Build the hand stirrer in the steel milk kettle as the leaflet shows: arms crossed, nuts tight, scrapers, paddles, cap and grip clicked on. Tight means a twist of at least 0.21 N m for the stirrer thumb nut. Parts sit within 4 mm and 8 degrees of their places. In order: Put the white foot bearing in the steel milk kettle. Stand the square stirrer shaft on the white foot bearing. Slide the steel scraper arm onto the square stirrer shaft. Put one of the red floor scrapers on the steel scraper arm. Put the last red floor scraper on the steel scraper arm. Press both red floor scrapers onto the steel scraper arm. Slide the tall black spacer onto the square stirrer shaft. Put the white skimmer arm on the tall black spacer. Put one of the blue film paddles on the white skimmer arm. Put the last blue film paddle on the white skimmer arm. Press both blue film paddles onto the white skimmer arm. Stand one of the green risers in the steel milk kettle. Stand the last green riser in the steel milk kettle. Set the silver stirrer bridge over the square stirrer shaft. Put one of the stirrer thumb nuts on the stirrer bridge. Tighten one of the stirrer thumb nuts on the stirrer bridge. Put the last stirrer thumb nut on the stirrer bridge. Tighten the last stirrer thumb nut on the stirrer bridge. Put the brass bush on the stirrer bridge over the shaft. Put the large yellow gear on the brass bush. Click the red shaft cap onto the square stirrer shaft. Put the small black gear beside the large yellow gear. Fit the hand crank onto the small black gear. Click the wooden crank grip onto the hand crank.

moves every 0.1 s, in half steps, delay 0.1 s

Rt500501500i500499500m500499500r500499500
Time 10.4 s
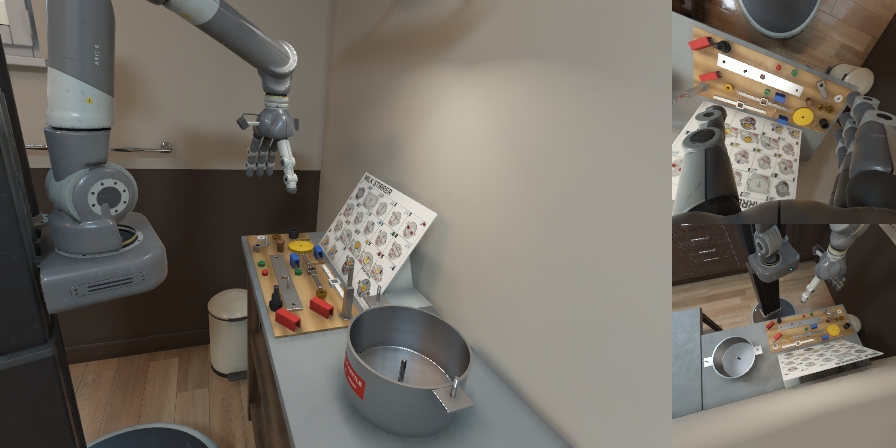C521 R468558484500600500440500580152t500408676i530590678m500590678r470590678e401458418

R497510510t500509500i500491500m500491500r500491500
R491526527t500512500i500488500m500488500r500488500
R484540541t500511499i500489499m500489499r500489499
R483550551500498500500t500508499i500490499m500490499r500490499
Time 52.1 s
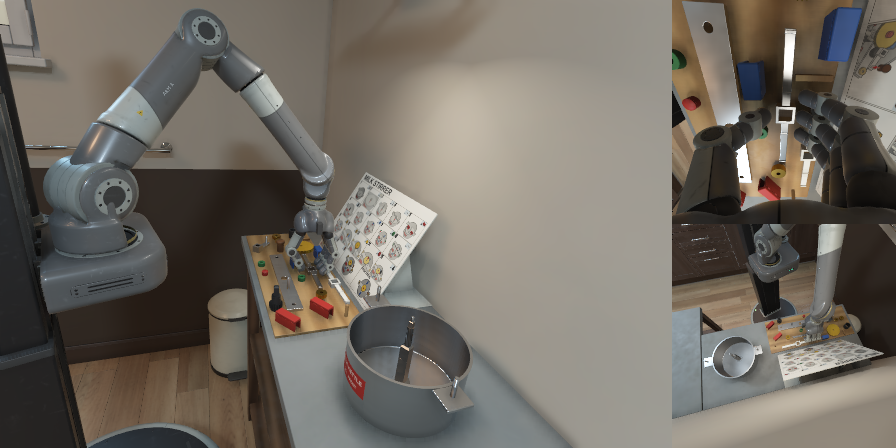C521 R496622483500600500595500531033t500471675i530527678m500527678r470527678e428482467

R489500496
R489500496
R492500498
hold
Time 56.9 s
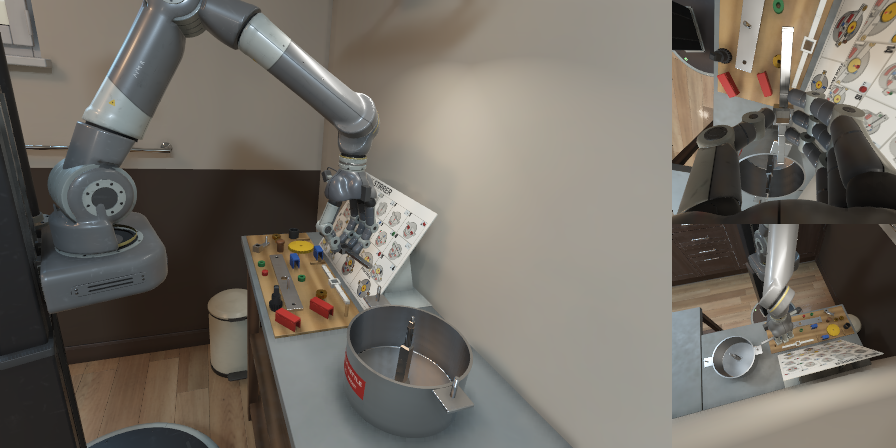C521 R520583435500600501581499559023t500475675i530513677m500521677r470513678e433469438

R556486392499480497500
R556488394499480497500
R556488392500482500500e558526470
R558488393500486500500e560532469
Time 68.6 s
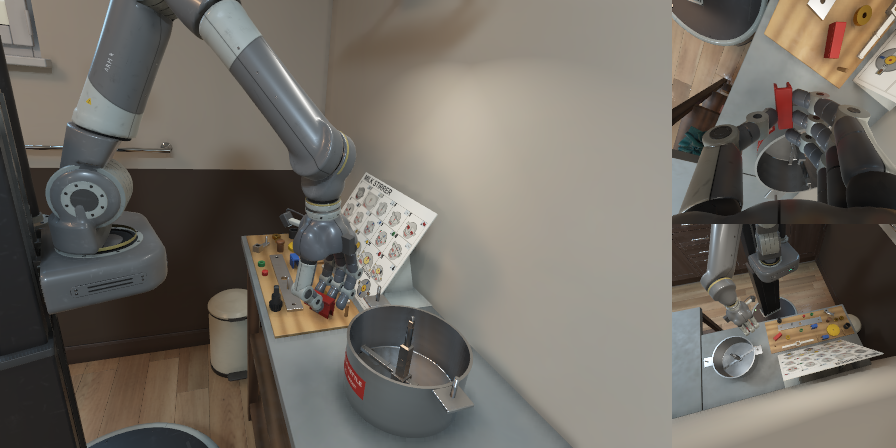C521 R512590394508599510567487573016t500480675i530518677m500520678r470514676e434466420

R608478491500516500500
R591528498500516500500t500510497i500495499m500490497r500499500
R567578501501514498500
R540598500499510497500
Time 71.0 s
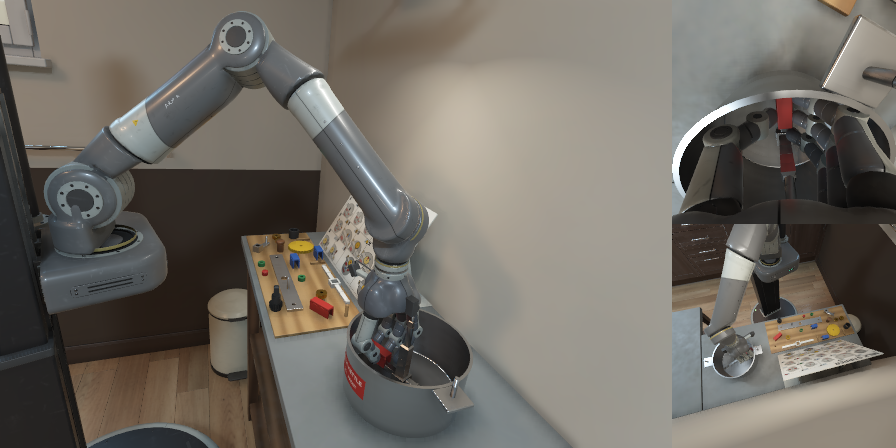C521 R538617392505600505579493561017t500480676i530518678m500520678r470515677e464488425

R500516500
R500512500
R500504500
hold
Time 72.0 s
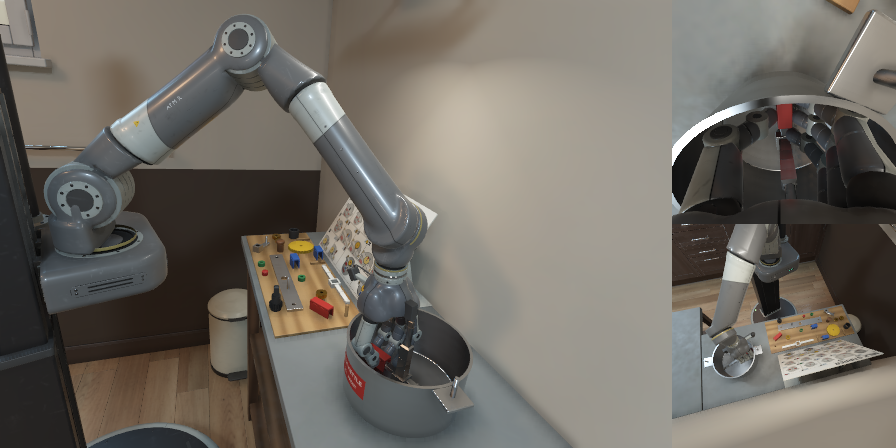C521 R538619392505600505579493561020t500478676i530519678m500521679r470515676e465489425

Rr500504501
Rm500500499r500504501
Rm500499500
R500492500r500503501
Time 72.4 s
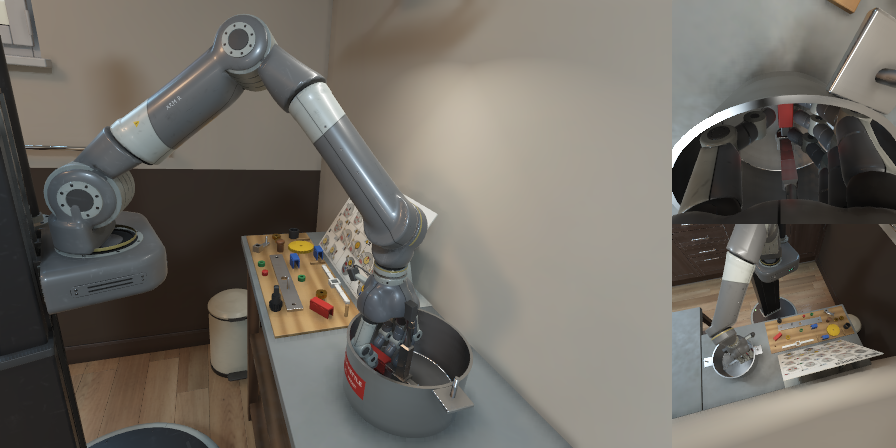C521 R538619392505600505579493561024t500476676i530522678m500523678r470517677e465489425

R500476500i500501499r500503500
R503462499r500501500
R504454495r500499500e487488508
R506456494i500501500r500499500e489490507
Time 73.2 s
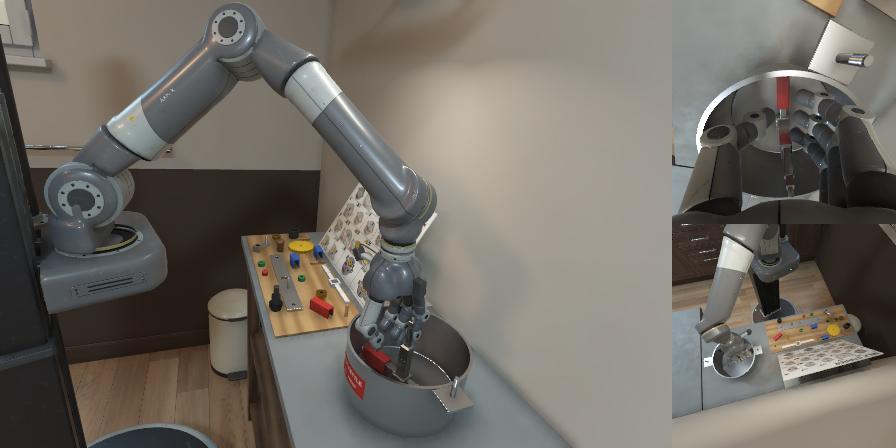C521 R539607390505600505579493561023t500476676i530523678m500523679r470521678e461485425

hold
hold
R500474500i500501500m500501500r500501500
R497446503500504500500
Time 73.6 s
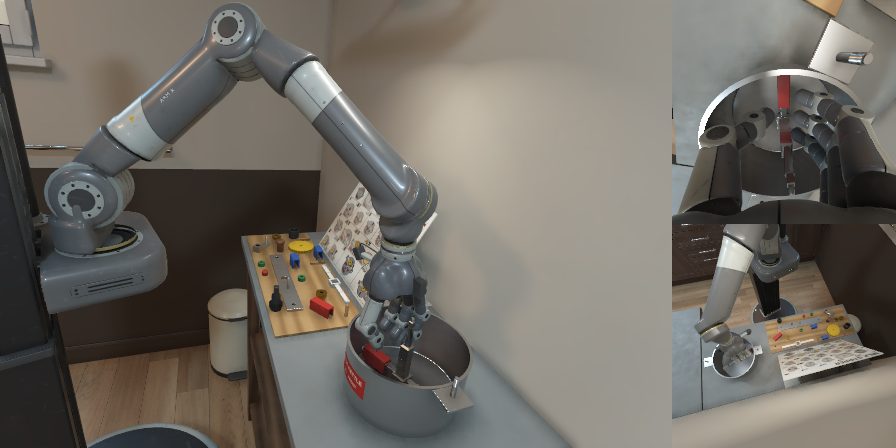C521 R539605390504600505579493561024t500475676i530523678m500523679r470522678e460484425

R485428508500520500500
R470428514500540500500
R460446519500558500500
R457470522500570500500r500501500
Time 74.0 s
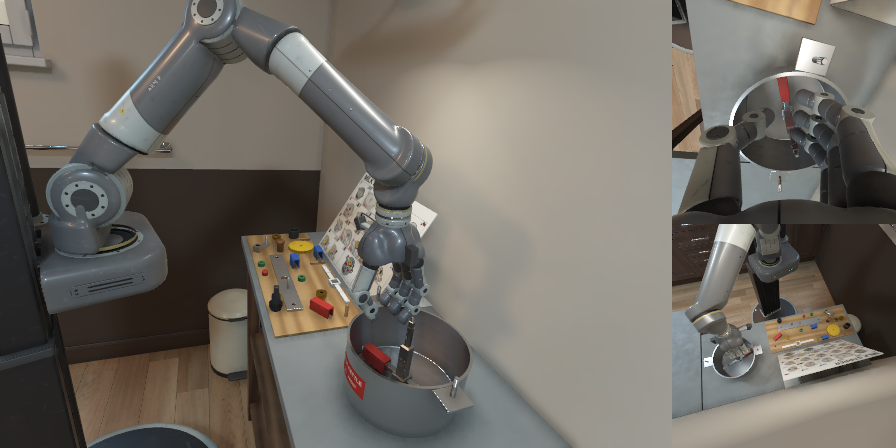C521 R533590393507600504593492536025t500475676i530523678m500524679r470523678e449476429

R455490523499574502500e460486546
R452500524499574502500e463492549
R454506525500574500500e466494548
R454510525500574500500
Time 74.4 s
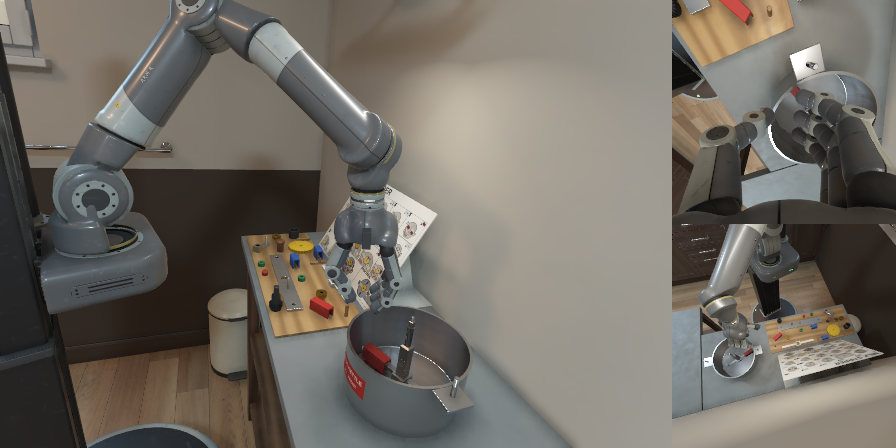C521 R523589398508600500598492480025t500475676i530523678m500524679r470523678e441474439

R457514528499576502500
R460514531499576502500
R464514534497574501500
R467514538497574501500e480530575
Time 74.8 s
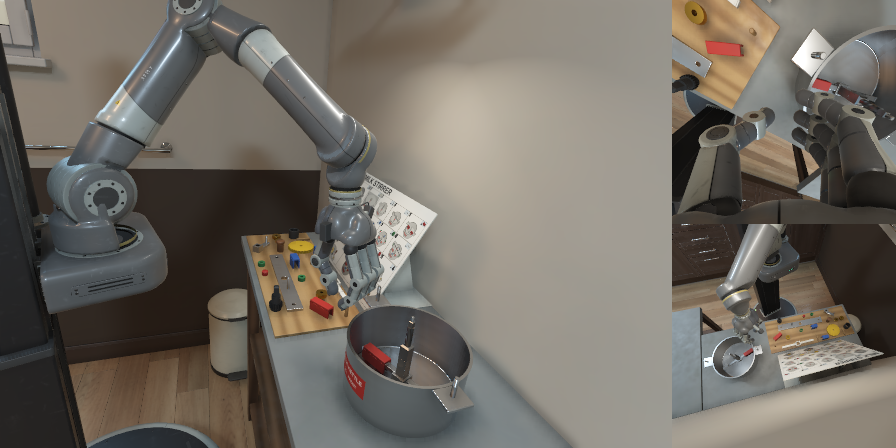C521 R514592405506600495571492430025t500475676i530523678m500524679r470523678e435476452

R471514543500576500500e483538579
R474514546500576500500e485544577
R479514546499574502500e489550574
R485514548499574502500e492556571
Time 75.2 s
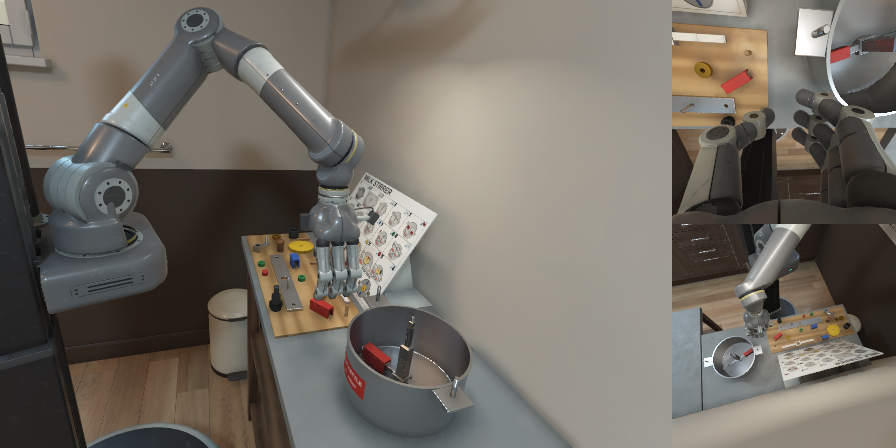C521 R508595415502600492520492402025t500475676i530523678m500524679r470523678e431485469

R488514549500574500500e493558567
R490514549500574500500e495560561
R490516551499574502500e494564557
R491524554501572503500
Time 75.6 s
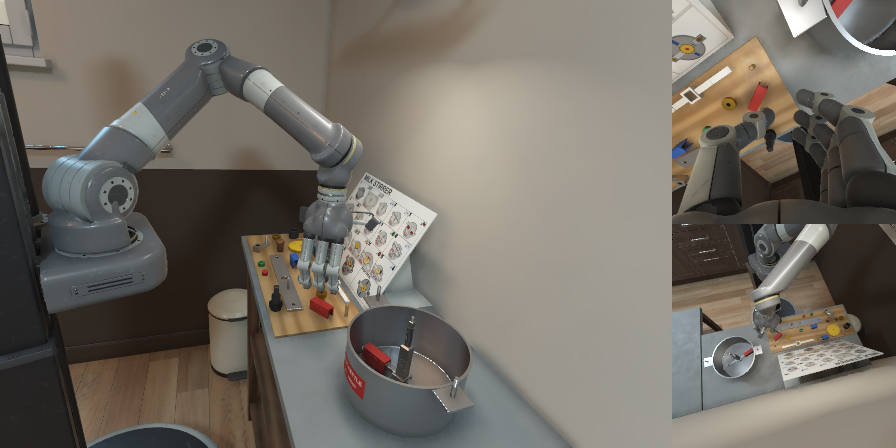C521 R506598426497600491464491407025t500475676i530523678m500524679r470523678e429499483

R490540556502556501500
R492552552500536500500
R493552534500518500500
R498546514
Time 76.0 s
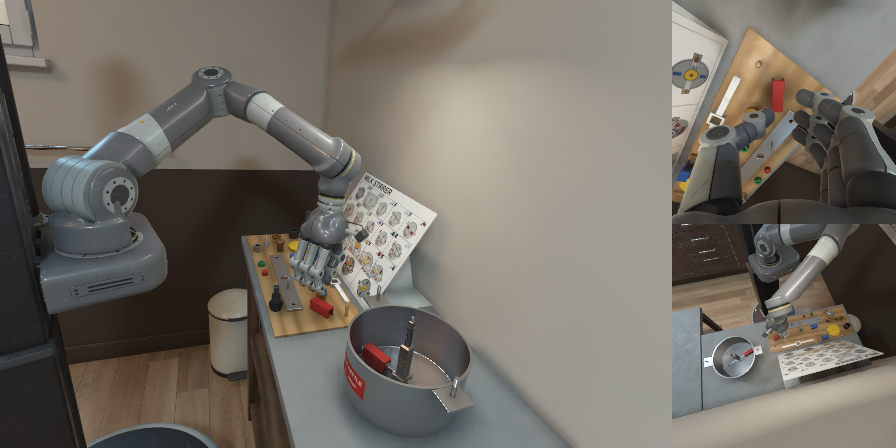C521 R504609437494600493437491423025t500475676i530523678m500524679r470523678e428511492

R500526500
R501508498
hold
hold
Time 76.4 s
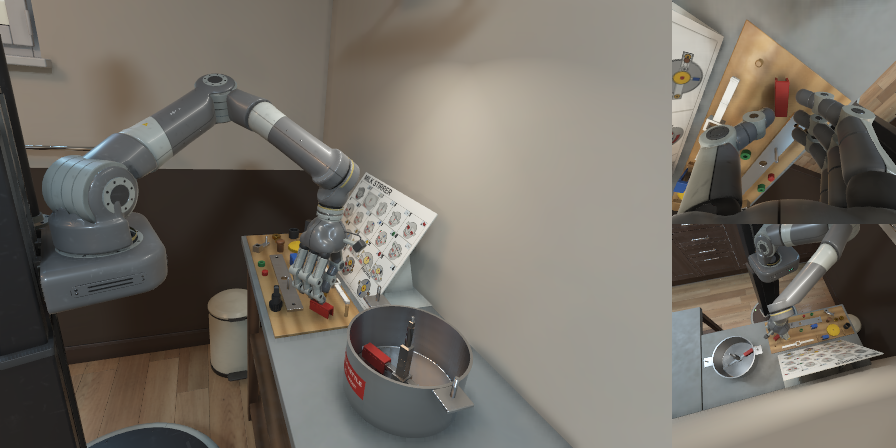C521 R504612437494600493437491423025t500475676i530523678m500524679r470523678e429513493

R500516500
R499532502
R499534502
R500528500
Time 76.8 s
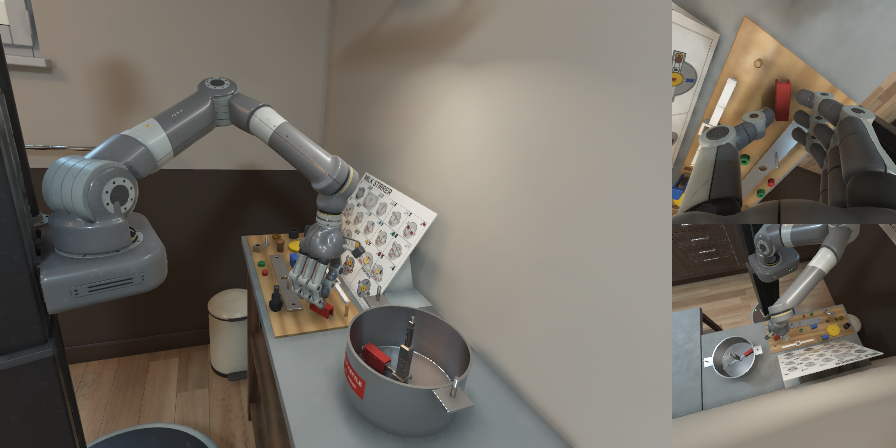C521 R504617437494600493437491423025t500475676i530523678m500524679r470523678e430515493

R501516498
hold
hold
Rt500505500i500495500m500495500r500495500
Rt500506500m500494500
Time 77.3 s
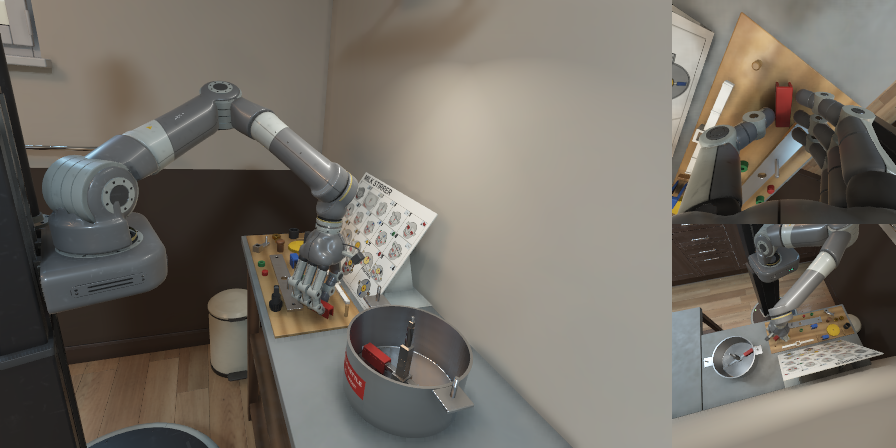C521 R504620437495600493437491423025t500475676i530523678m500524679r470523678e431517494

Ri500495500r500495500
Rt500504498i500498499m500498499r500499499
Rt500509496i500496498m500495497r500497498
Rt500511495i500496498m500493497r500496498
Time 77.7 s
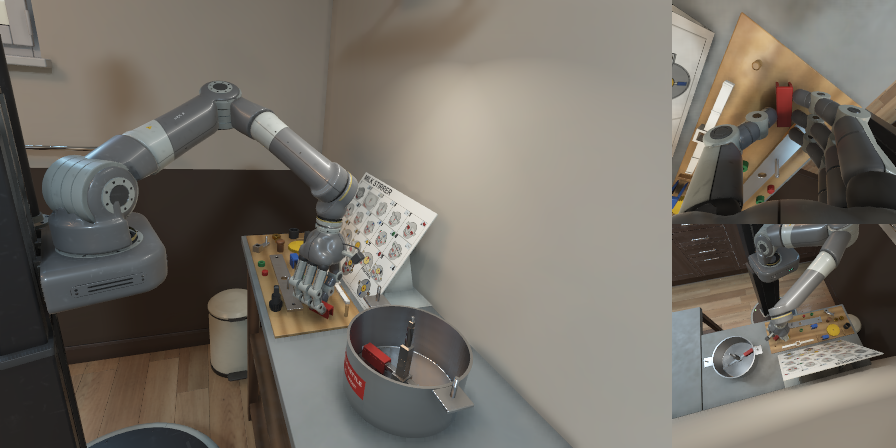C521 R504619437495600493437491423018t500479676i530519678m500520679r470518678e431517494

Rt500509496r500497499
Rt500510496i500496498m500491497r500497499
Rt500511496i500495498
R500496500m500490497r500498500
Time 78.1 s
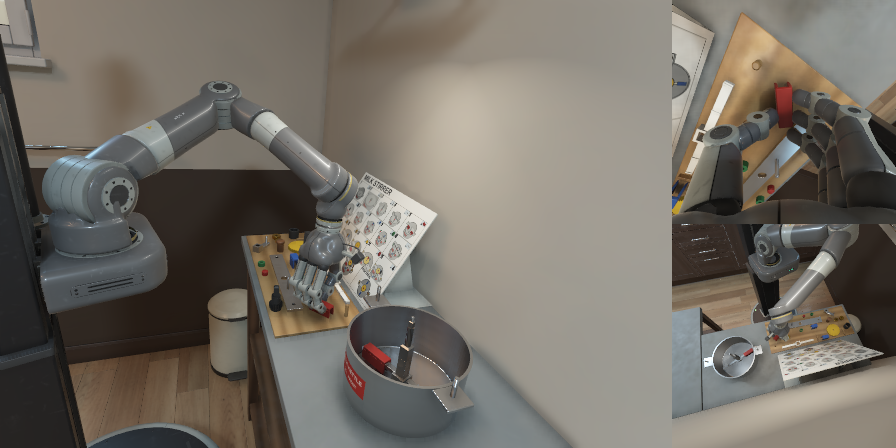C521 R504620437495600493437491423016t500481675i530518677m500521678r470515676e431517494

R500480500t500511496i500495499r500498500
R500458500m500489497
R504438493
R513426485e500464481
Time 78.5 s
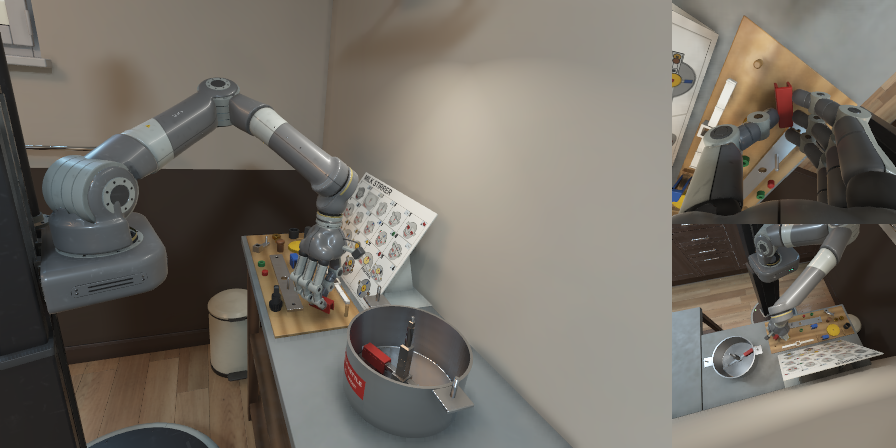C521 R504613437495600493437491423016t500482675i530518678m500521679r470513676e429512492

R529418468499502502500t500509497m500489496r500501500
R543416451499504502500t500508497
R554422438499506502500i500496499m500490497
R559430429500508500500t500508497r500501500
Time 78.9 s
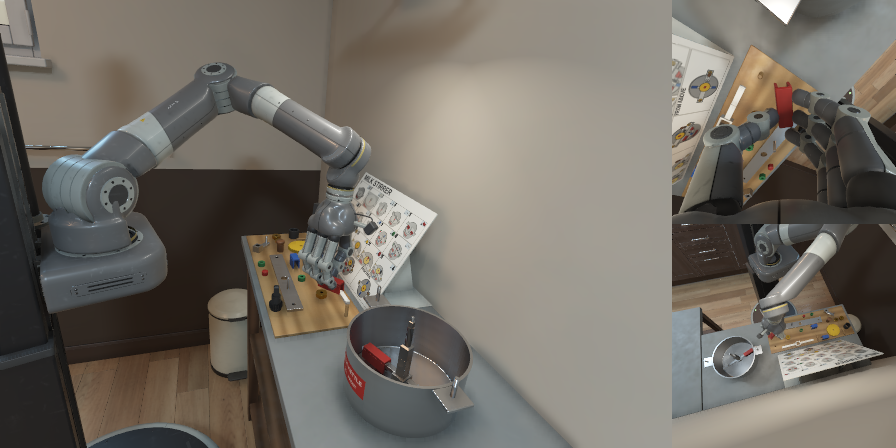C521 R511595429494600493436491424016t500481675i530518678m500521678r470513676e436504484

R565440424498508499500
R568448421498508499500
R570454420500508500500
R571456418500506500500
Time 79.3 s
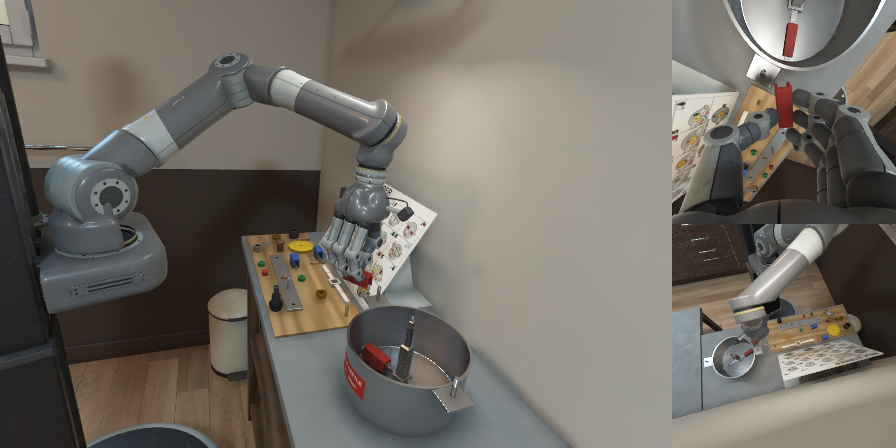C521 R526582411493599492431490428016t500481675i530518678m500521679r470514676e451501470

R571462416498506499500e573514429
R571470416498508499500
R574486415498508499500
R573504412498508499500
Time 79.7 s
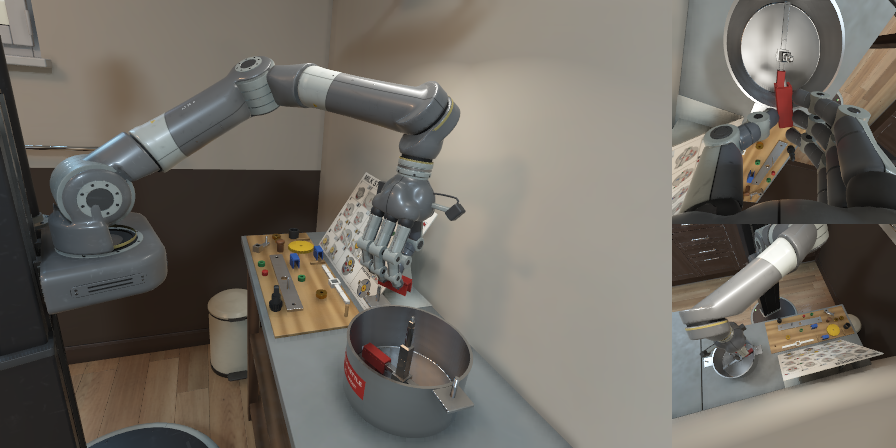C521 R541574393492599492427488432016t500481675i530518678m500521679r470514676e468505452

R565536422499508497500
R556566436499506497500
R541592457499506497500
R526606473
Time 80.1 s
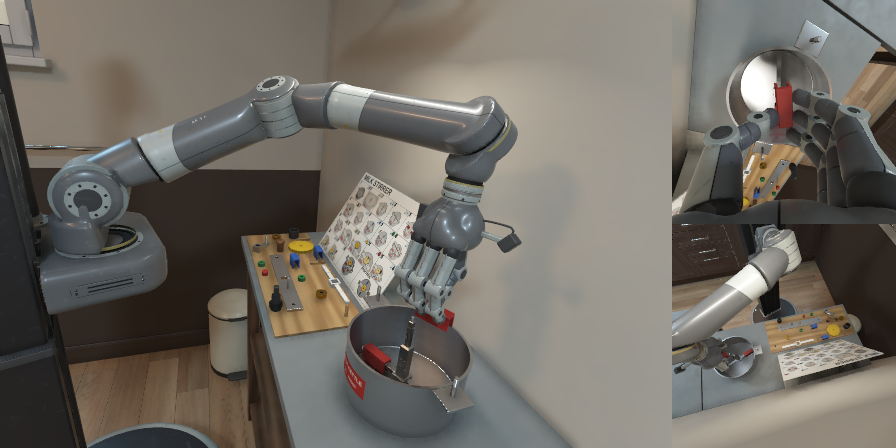C521 R553581378491599491424487436016t500481675i530518678m500521679r470514676e478513439

R513604487499502497500e520560509
R503592497
R499572502
R499552502t500507498
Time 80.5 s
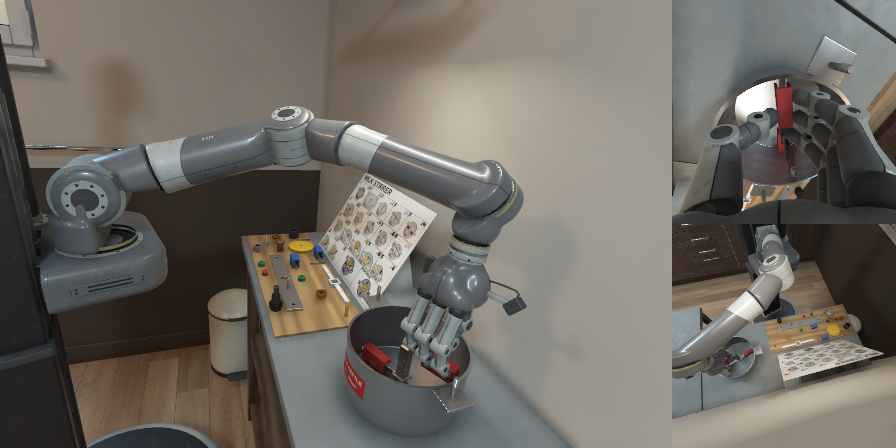C521 R557603373490599491423487438016t500481675i530518678m500521679r470514676e484526437

R499526502
hold
hold
Ri500497499m500491497r500501501
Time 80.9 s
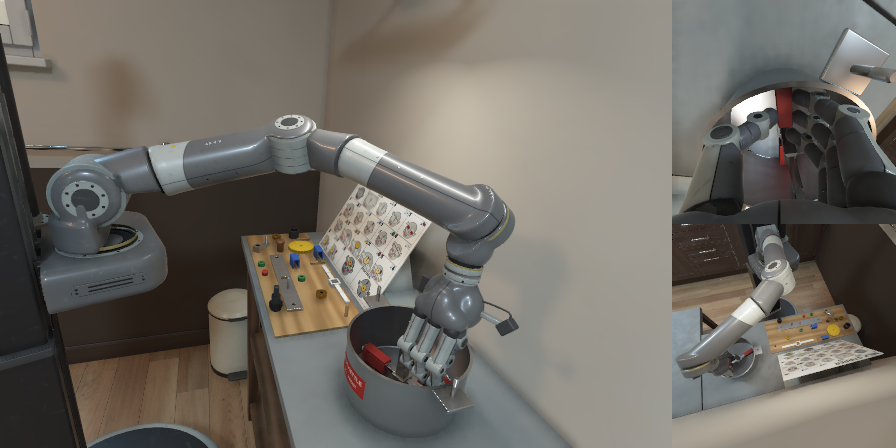C521 R557610374491599491423488438016t500481676i530518678m500520678r470514676e484529438

R498502499501502498500t500507498
R496508494502508494500t500506498
R492514491505512491500i500498499m500492497
R496516494504510493500
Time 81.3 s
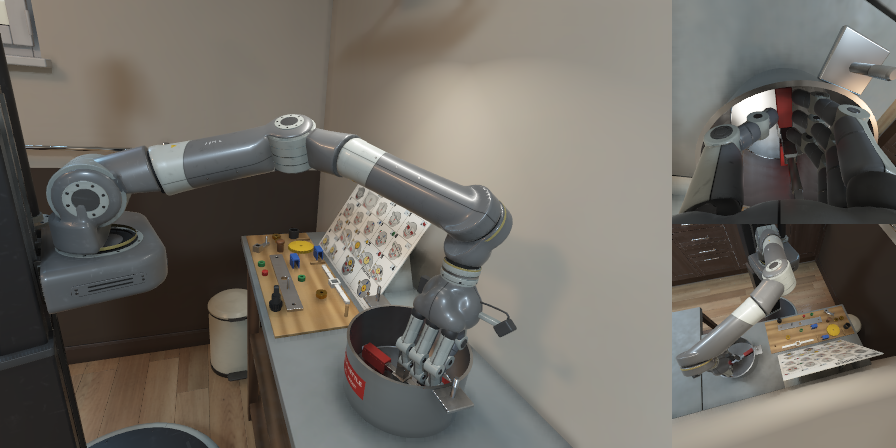C521 R557612373494600492420490441016t500480676i530518678m500520678r470515677e484529439

R499516497t500505498r500501500
R500516500
R499514502
R497508501t500507498
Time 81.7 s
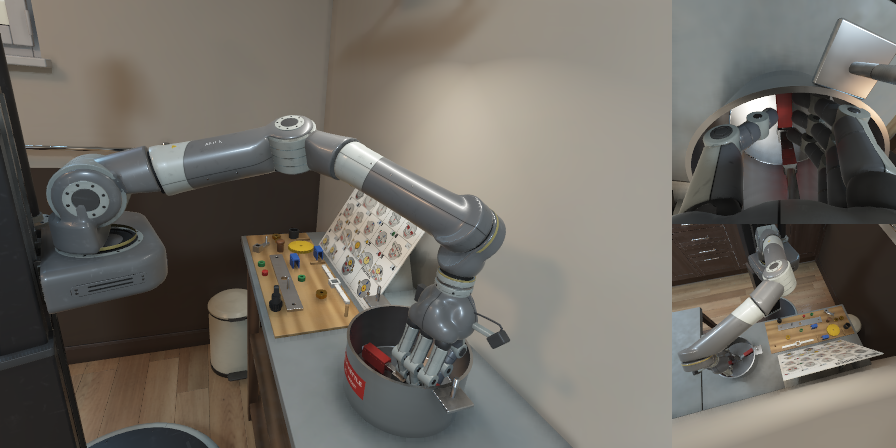C521 R556615372496600494418493443017t500480676i530518677m500520678r470516677e484530439

Rt500508497r500499499
R500500500
Ri500497499m500491497r500499500
Rt500509497r500499500
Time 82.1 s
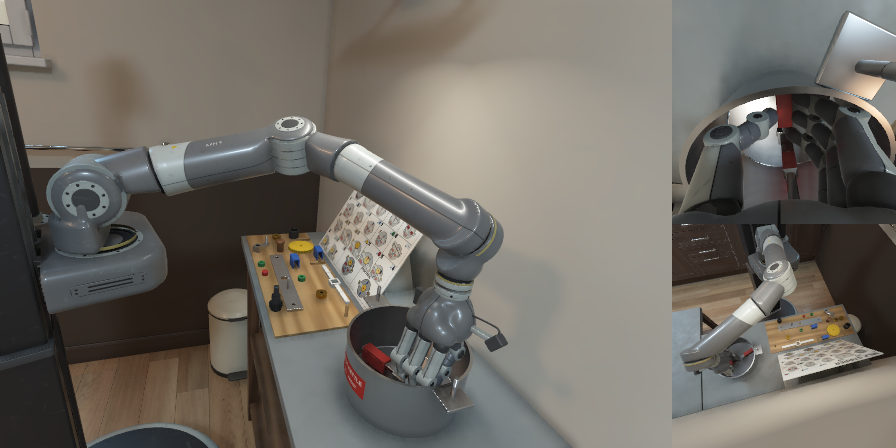C521 R556616372496600494418493443016t500480676i530518677m500520678r470515676e484530439

R500508500i500496499
R500516500
R500512500
hold
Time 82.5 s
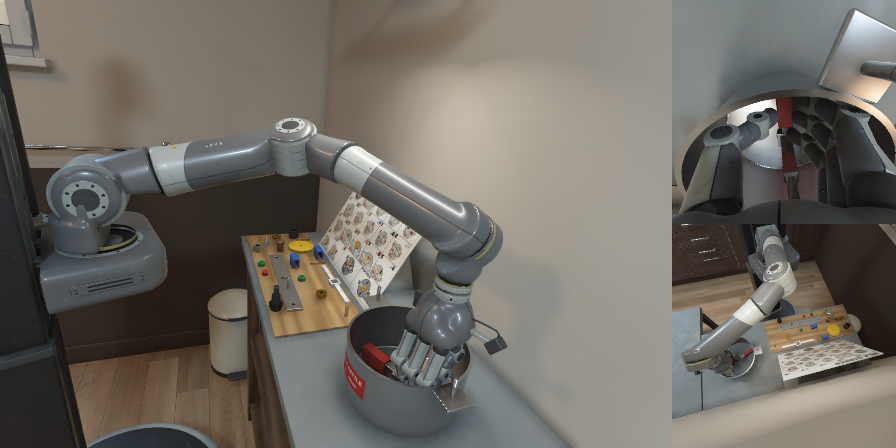C521 R556618372496600494418493443016t500481676i530518677m500520678r470514676e485531439

hold
R500500500t500506498i500498499m500493498
Rt500502499i500499500m500498499
Rt500499500i500501500m500501500r500501500
Rt500498500i500502500m500502500r500503500
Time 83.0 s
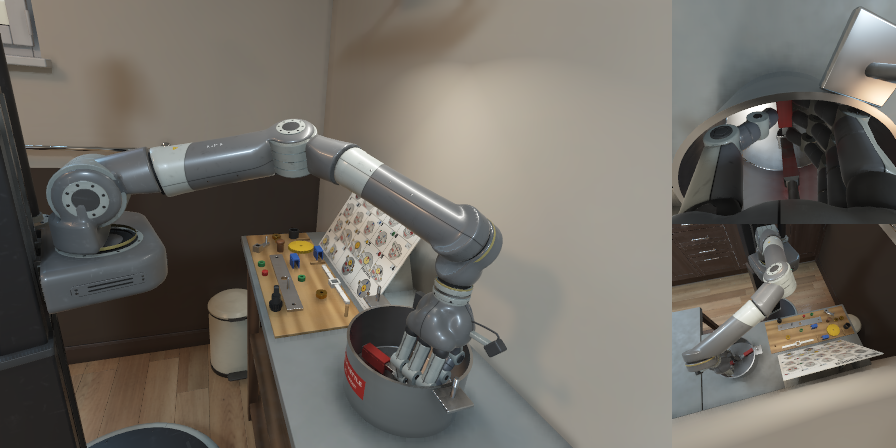C521 R556618372496600494418493443018t500480676i530518678m500521678r470514676e485531439

Rt500497500i500503500m500503500r500504500
hold
Rt500498500
Rt500498500i500501500m500499500r500503501
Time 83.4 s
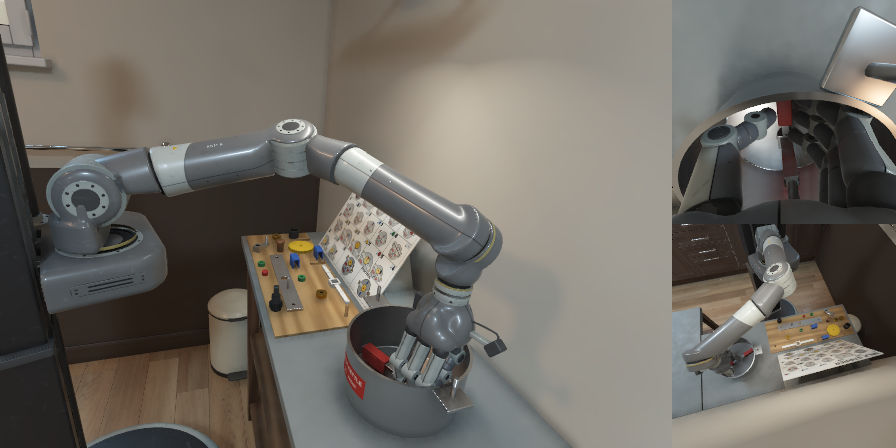C521 R556618372496600494418493443024t500477676i530521678m500524678r470518676e485531439

R500496500i500501500r500503501
R499484502r500503501
R499468502r500502501
R496458505i500501500r500502501
R494454506
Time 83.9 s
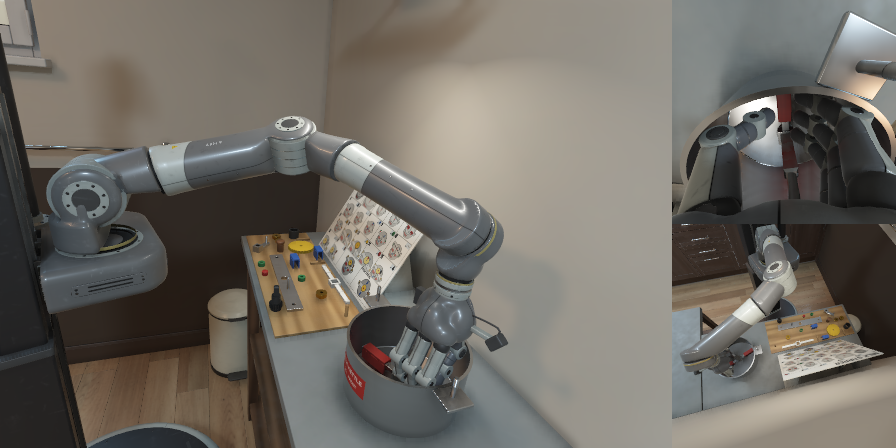C521 R556613373496600494418493443024t500476676i530522678m500523678r470521678e484528440

R494460506
R497470503
R499486502
R499496502
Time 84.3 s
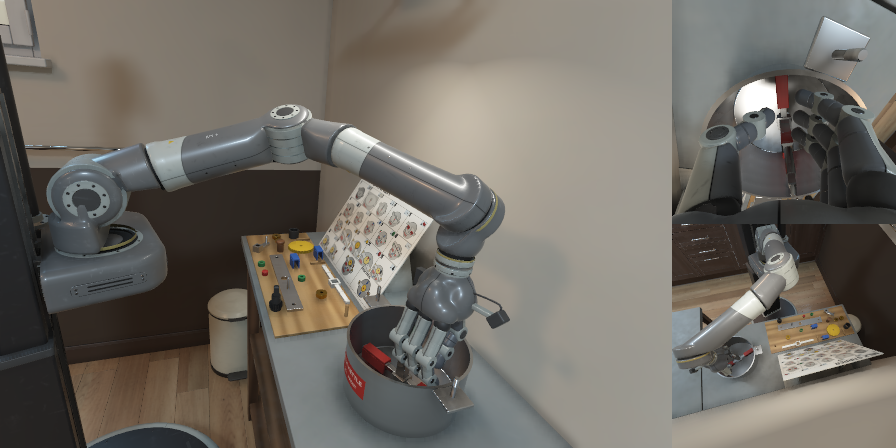C521 R555606374496600494418493443024t500476676i530523678m500523678r470523678e482524440

hold
hold
R500474500500496500500t500496500i500504500m500504500r500504500
R499448502499488497500t500487500i500512500m500512500r500514499e491474503
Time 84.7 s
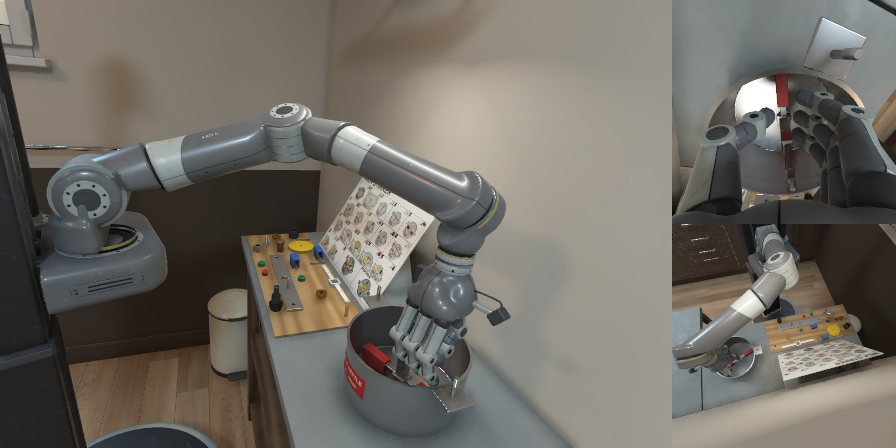C521 R555605374496600494418493443024t500475676i530523678m500523678r470523678e482524440

R495438503497466495500t500480500i500520500m500520500r500522499e479460514
R492442506494442492500t500474500i500525500m500524500r500525500e467440519
R489446507495430488500t500472500i500527500m500527500r500526500e456426519
R483454513495426488500t500475500i500524500m500524500r500522500e449422515
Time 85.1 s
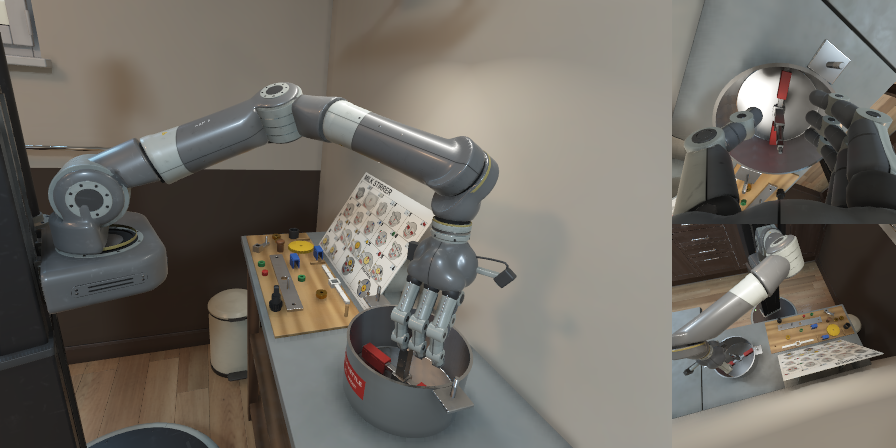C521 R554591375505599491446496416076t500450676i530550678m500549679r470551678e475510444

R477478520498424487500e444422509
R471504524500424487500m500508499
R472526520500424487500
R479540514502424486500
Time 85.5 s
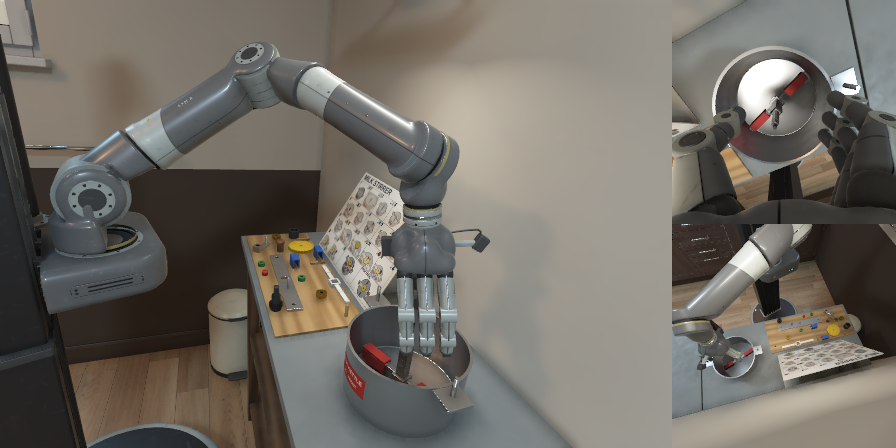C521 R549591380519598498502497400107t500434676i530565678m500565678r470564678e464494443

R487546506506424487500
R493550502508426490500
R496556501509434492500e520500431
R497560501509446492500e529516442
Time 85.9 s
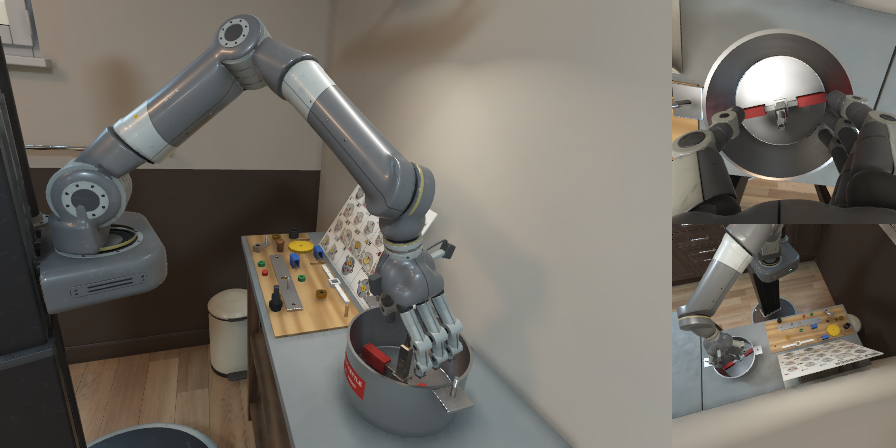C521 R547602381524596515555499416108t500434676i530565678m500565678r470565678e464489428

R498558499506468496500
R499550497
R498528499
hold
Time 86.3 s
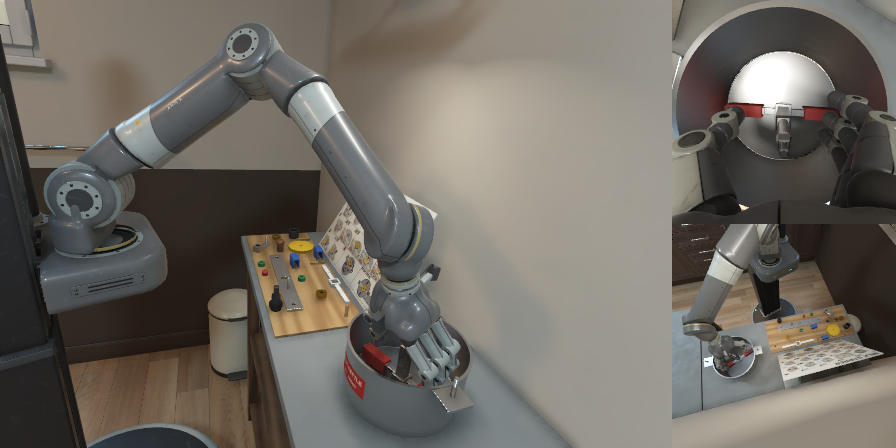C521 R547612382523595521566500425108t500434676i530565678m500565678r470565678e468493423

hold
hold
R500512500
R500522500
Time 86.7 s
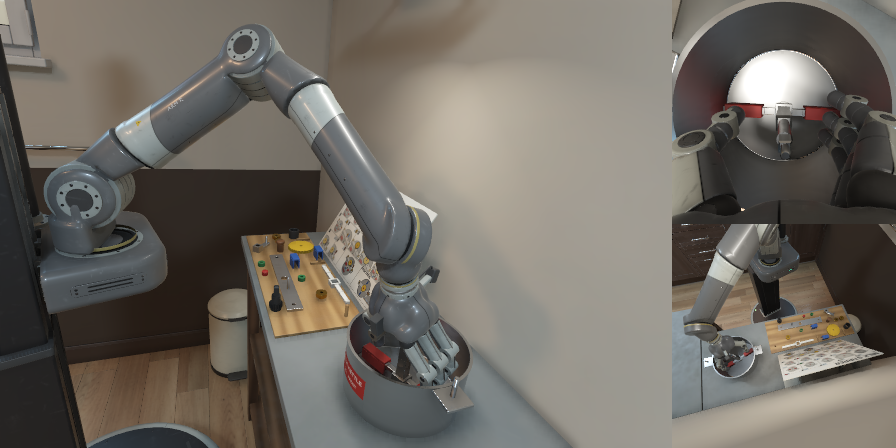C521 R546613381523595520566500425108t500434676i530565678m500565678r470565678e469493423

R500526500
R500524500
R497528501
R497538501
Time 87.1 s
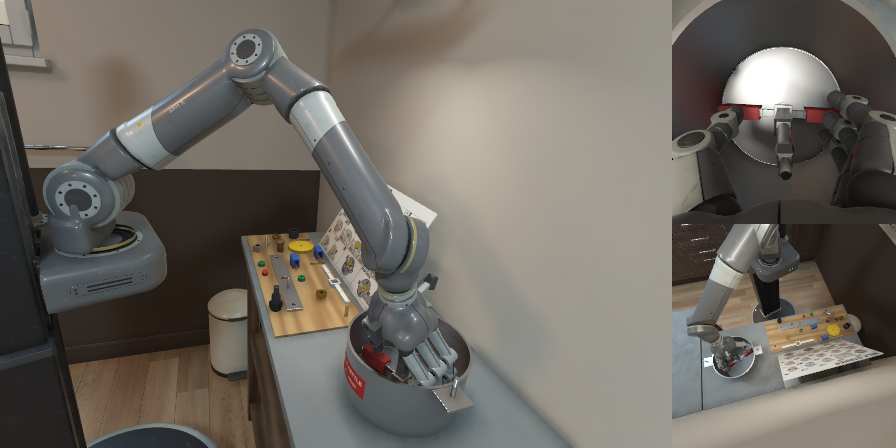C521 R546616381524595521566499425109t500433676i530565678m500565677r470565678e470495422

R497546501m500500501
R497550501t500501500
R497552503m500501502
Rm500501503
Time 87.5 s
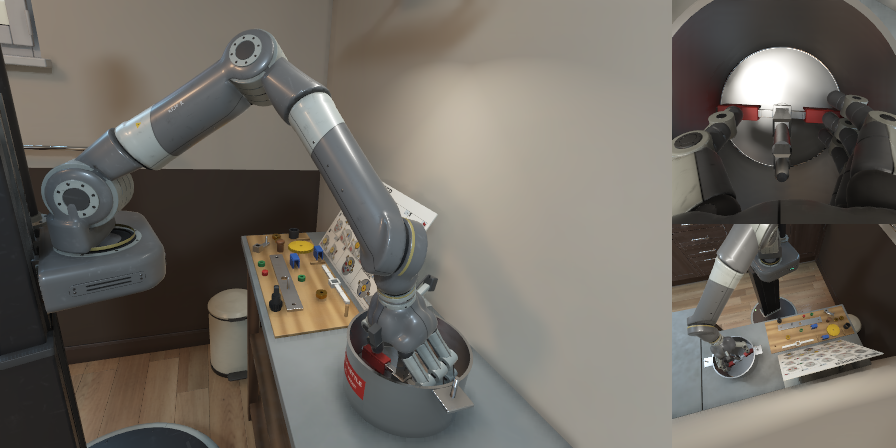C521 R547616381525595521566499424110t500431675i530565678m500564677r470565678e471495422

Rt500503501
hold
R497548503t500504501m500502503
R497528503t500504502
R497502503t500505502
R497468501m500502502
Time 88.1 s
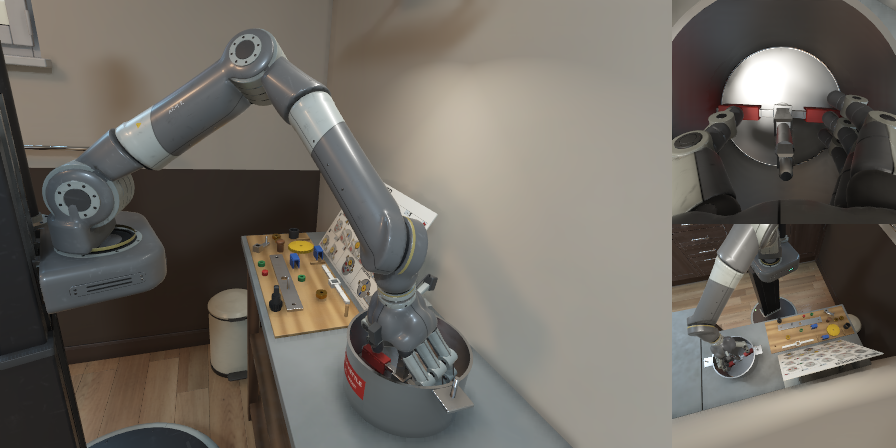C521 R546616381524595520566500425109t500433676i530565678m500566679r470565678e470494422

R500432500
R500408500t500499500m500499499
R500410500t500498499e468466508
R500414500m500499498
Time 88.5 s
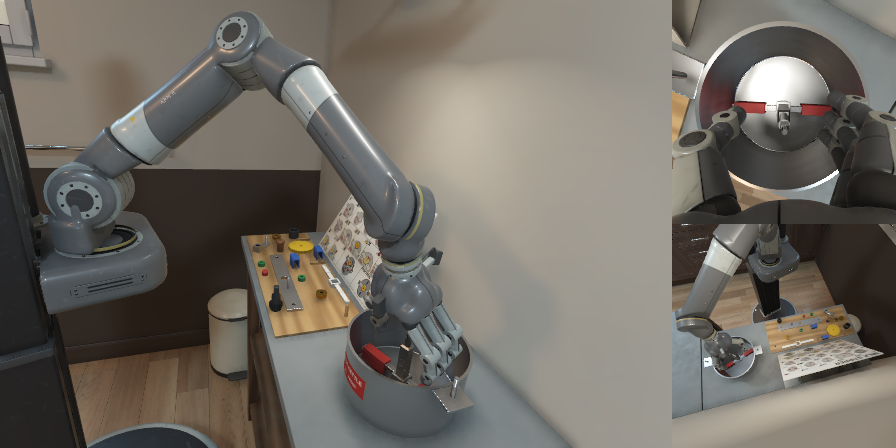C521 R546599381524595520566500424107t500435676i530565678m500565679r470565678e463487424

R499420502
R500434500t500499500
R501454498
R502478501
